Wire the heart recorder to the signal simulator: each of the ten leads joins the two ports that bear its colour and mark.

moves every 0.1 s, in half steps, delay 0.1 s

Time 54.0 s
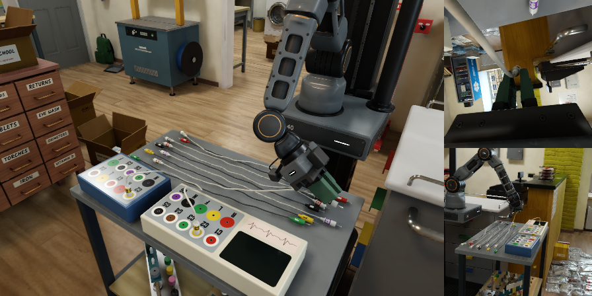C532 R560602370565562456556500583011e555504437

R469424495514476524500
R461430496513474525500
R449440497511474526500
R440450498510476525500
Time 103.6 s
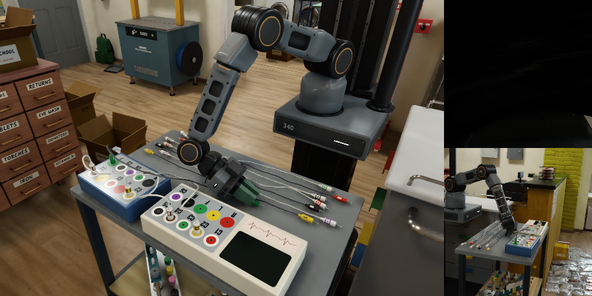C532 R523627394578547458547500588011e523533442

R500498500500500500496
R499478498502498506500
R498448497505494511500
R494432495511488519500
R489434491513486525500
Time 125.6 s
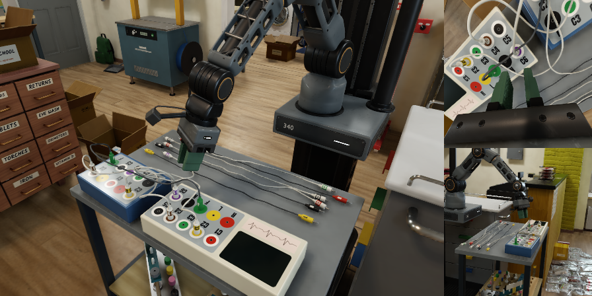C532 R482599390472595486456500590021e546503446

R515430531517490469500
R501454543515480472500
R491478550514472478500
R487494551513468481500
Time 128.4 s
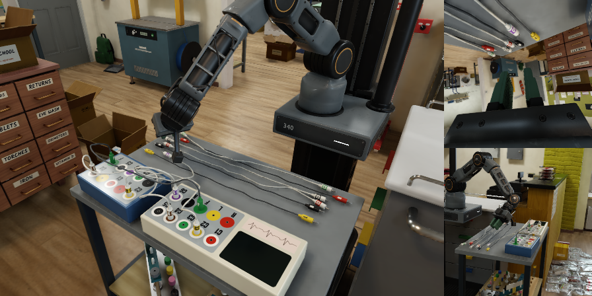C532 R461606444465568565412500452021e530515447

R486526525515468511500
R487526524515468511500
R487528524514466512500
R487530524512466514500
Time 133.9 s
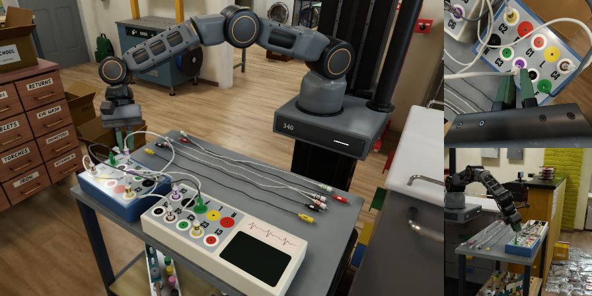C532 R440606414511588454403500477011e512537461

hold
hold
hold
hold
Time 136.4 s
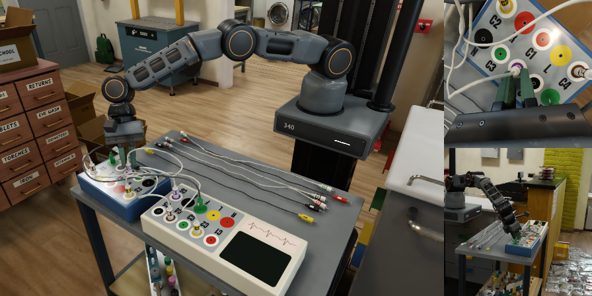C532 R440616414512587452403501477011e510544461

R500500500505500504500
R499496498
hold
R500496500
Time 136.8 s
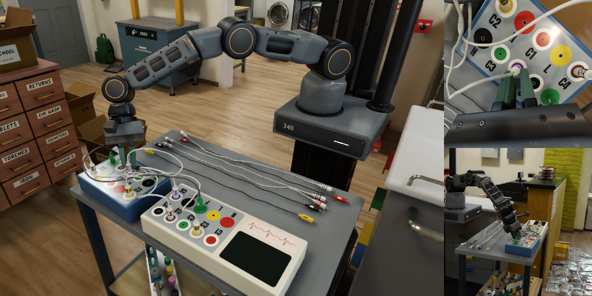C532 R440615414511588454403500477011e510542461

hold
hold
R500500500
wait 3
R500500500500500500510
hold
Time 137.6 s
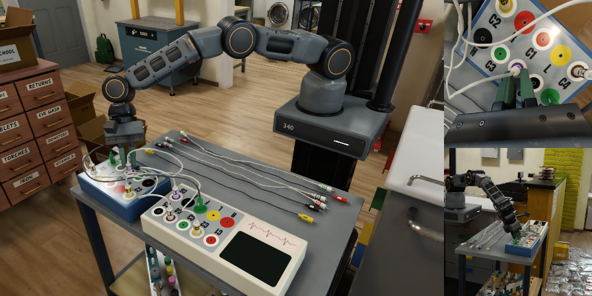C532 R440615414511588454403500477011e510542460

hold
hold
R501498502
R499470508507500503500
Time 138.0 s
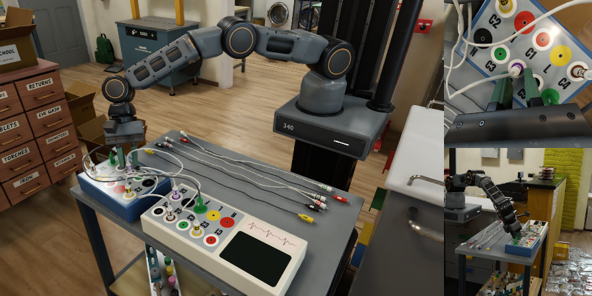C532 R440615414511588455403500477021e510542460

R494432519518500505500
R493414525526500506500
R494418523535500508500
R494422523537500508500
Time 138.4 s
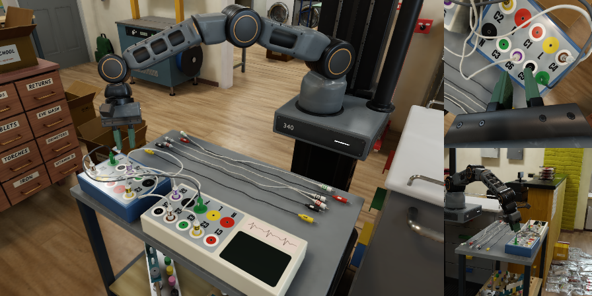C532 R439604417508593465403500477021e513535460

R496420525537500508500
R501432536537496508500
R506446547536492509500
R511472554534486510500
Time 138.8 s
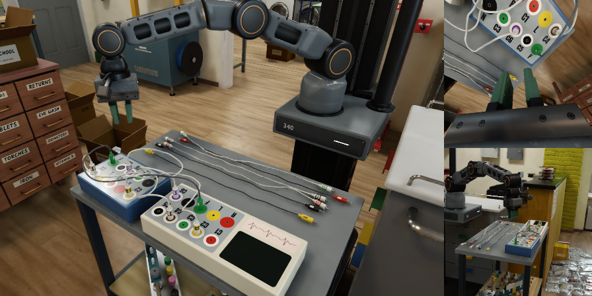C532 R438586424501600495403500475021e516529458

R516496555533482509500
R518516553531480510500
R518526551531480513500
R520530547531480513500
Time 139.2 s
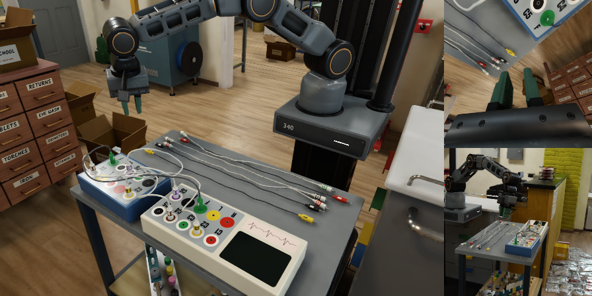C532 R442586436492598518407499463021e521519458

R520534542531480513500
R517536542529480514500
R520536542529480517500
R520538542527480518500
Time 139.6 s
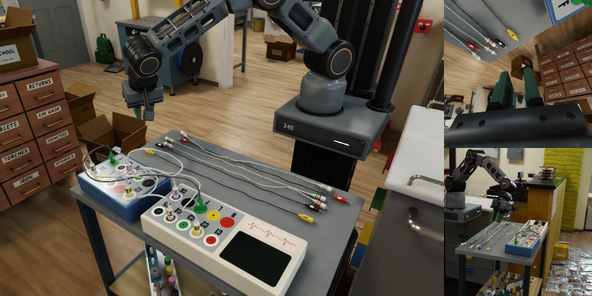C532 R446593446478590537414500449021e526513458

R519538541527480518500
R519538541528480519500
R520538540527480521500
R519540538525480522500
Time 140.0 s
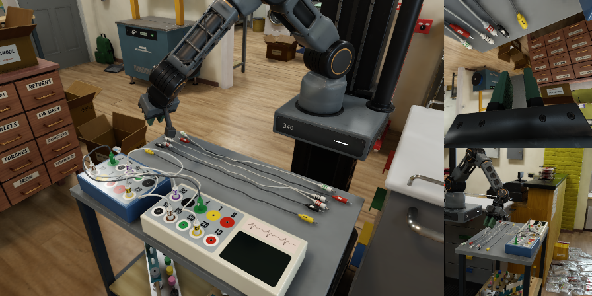C532 R450602455459577550423500437021e529510458

R518542536523480523500
R518546533523480523500
R517548532522480524500
R514554524519480523500
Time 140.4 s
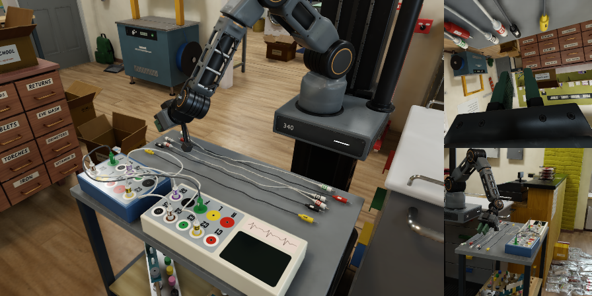C532 R454612463441559554433500426021e528511457

R510560518514482520500
R506544508508488511500
hold
hold
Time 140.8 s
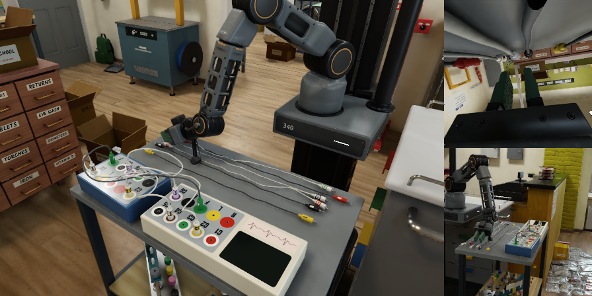C532 R457622466429547552441500419021e523520455

hold
hold
hold
R499508498
R498518497
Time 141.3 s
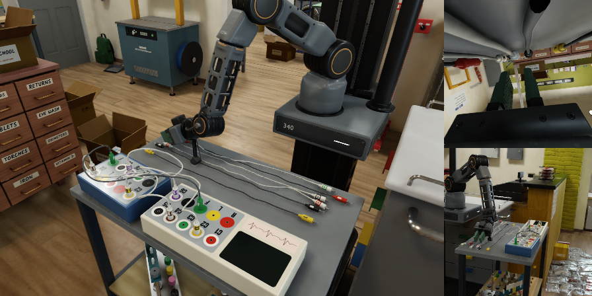C532 R456622466429547552441500419021e523520455

R498522497
R500520500
R500514500501500502500
R500510500
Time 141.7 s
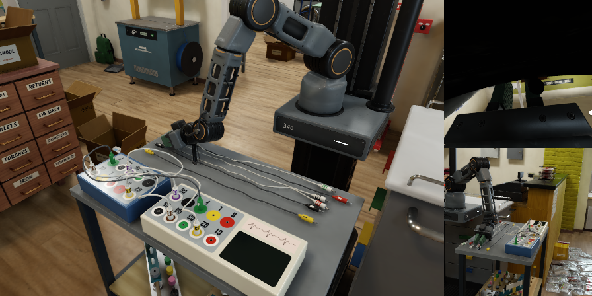C532 R456626466429547552441500419021e521524454

hold
hold
hold
R500502500500500500487
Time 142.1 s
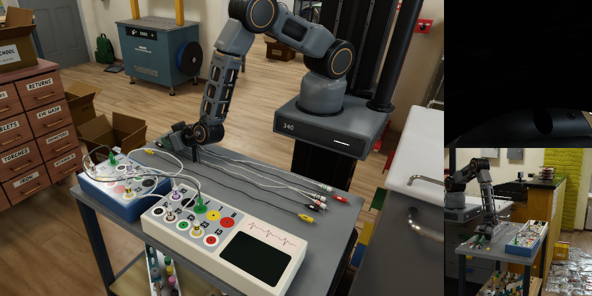C532 R456627465428546552441500419021e520525453

hold
hold
hold
hold
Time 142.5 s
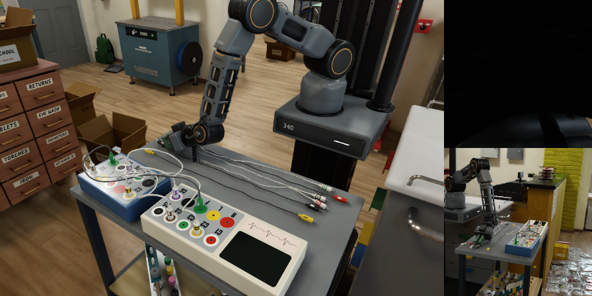C532 R456627465428546552441500419011e520525453

hold
R501498502499500498496
R501472502495500493500
R498438501491500487500
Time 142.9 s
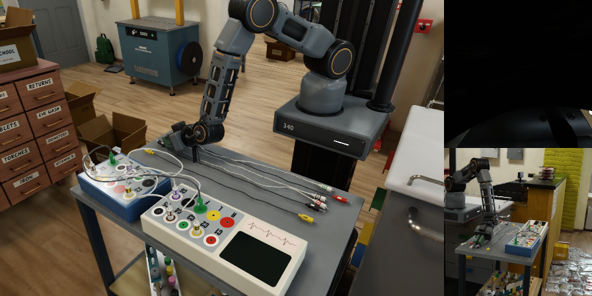C532 R456627466429548552441500419011e520525453

R497418502485500479500
R496416505481500472500
R495416503478504469500
R494418499479506470500
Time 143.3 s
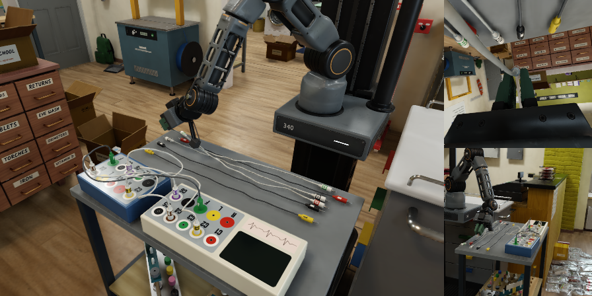C532 R456609466438565545441500419011e529509461

R491424494479512473500
R489432491480518475500
R490440485481522477500
R490444478480524478500
